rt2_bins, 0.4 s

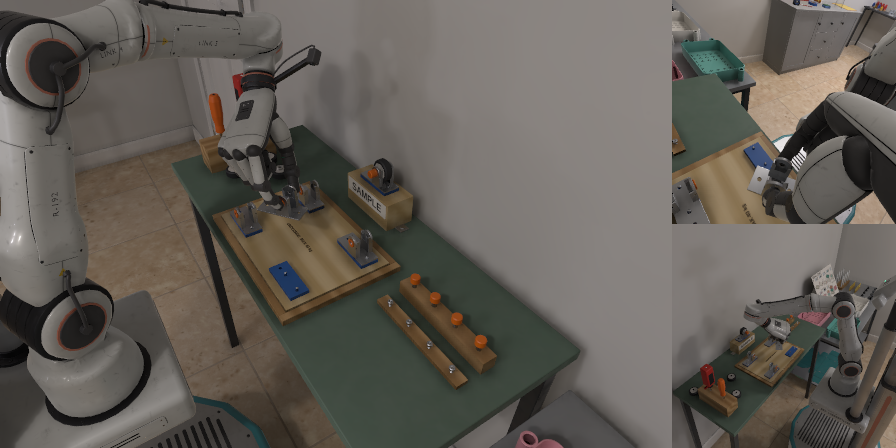R 468 60 161, 18 -30 -94, -84 -54 1, 22, tips 21 35 176, 22 94 178, 10 64 89, -15 61 80, -31 59 72. Base. Camera 185 -621 665, 39 68 -62, 85 -52 -3

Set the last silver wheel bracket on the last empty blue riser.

0 100 78 112 128 128 53 242 128 128 128 128 128 128 128 128 128 128 128 128 128 128 128 128 128 128
